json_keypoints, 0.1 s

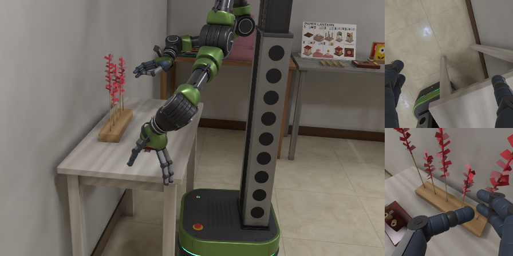R 424 9 935, 72 50 -47, 60 -80 6, 10, tips 0 22 122, 12 49 147, -12 49 147. L 327 617 794, 12 1 -99, 85 -52 10, 126, tips 0 75 145, 12 -74 147, -12 -74 147. Camera 199 1739 1381, 0 -93 -36, -100 -2 4
{"right": {"points": [337.7, -51.5, 992.3, 415.4, 20.9, 934.5, 433.4, -2.9, 936.4], "thumb": [0.0, 22.3, 122.1], "index": [11.5, 49.2, 146.9], "middle": [-11.5, 49.3, 146.9]}, "left": {"points": [312.3, 615.2, 913.0, 388.8, 579.1, 800.8, 264.4, 654.6, 786.9], "thumb": [0.0, 75.2, 145.4], "index": [11.5, -74.1, 146.5], "middle": [-11.5, -74.1, 146.5]}}

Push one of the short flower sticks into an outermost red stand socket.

{"right": {"points": [332.4, -9.4, 999.6, 417.6, 68.7, 964.4, 434.9, 44.8, 965.4], "thumb": [0.0, 22.2, 121.2], "index": [11.5, 48.9, 146.9], "middle": [-11.5, 48.9, 146.9]}, "left": {"points": [310.5, 619.1, 912.9, 387.2, 584.2, 800.5, 261.8, 658.0, 787.0]}}
